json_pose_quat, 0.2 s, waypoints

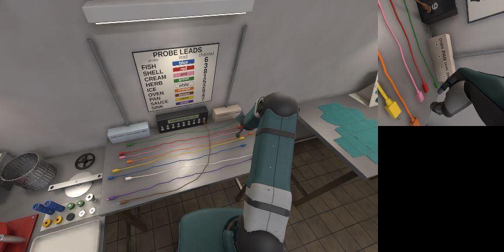R 693 -204 917, 22 -53 -82, 94 33 4, 13, tips 15 27 124, 16 67 126, 6 43 74. Base. Head 0 48. Camera 19 172 1661, 67 -1 -74, -1 -100 0
{"arm": {"position": [0.693, -0.204, 0.917], "rotation": [0.254, 0.555, 0.776, -0.159], "gripper": 0.013, "thumb": [0.015, 0.027, 0.124], "index": [0.016, 0.067, 0.126], "middle": [0.006, 0.043, 0.074]}, "base": [0.000, 0.000, 0.000], "head": [-0.009, 0.839]}

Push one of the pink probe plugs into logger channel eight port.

{"arm": {"position": [0.693, -0.205, 0.916], "rotation": [0.253, 0.556, 0.776, -0.159], "gripper": 0.012, "index": [0.015, 0.067, 0.125]}, "head": [-0.009, 0.837]}
